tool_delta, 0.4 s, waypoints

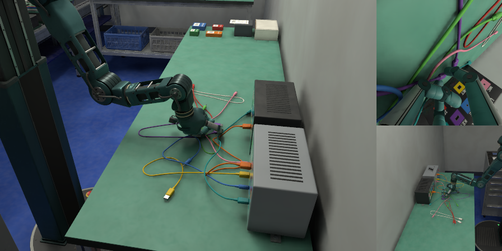R 83 630 901, 67 65 36, 57 -76 32, 30, tips 0 30 106, 18 10 155, -17 10 154. Base. Camera 1488, -1 56 83, 100 1 0

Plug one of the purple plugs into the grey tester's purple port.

R500505497501500501496t500500500i494497499m500500501 B500500500
